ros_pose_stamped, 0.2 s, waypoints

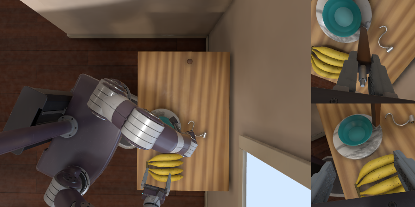R 367 -51 1032, -14 67 -73, 98 19 -2, 94. L 379 155 1085, -1 0 -100, 75 67 0, 21. Base. Camera 245 255 2172, -2 -2 -100, 90 43 -3
right_pose: {position: {x: 0.3670, y: -0.0509, z: 1.0322}, orientation: {x: -0.595, y: -0.716, z: -0.227, w: 0.287}}
right_gripper: {position: 0.0940}
left_pose: {position: {x: 0.3787, y: 0.1551, z: 1.0853}, orientation: {x: -0.409, y: -0.913, z: 0.000, w: 0.005}}
left_gripper: {position: 0.0213}
base: {forward: 0.0000, left: 0.0000, turn_left: 0.000}

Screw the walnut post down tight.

right_pose: {position: {x: 0.3669, y: -0.0516, z: 1.0322}, orientation: {x: -0.595, y: -0.716, z: -0.227, w: 0.287}}
left_pose: {position: {x: 0.3779, y: 0.1534, z: 1.0854}, orientation: {x: -0.599, y: -0.801, z: 0.006, w: 0.005}}
left_gripper: {position: 0.0000}
base: {forward: -0.0002, left: -0.0001, turn_left: 0.000}
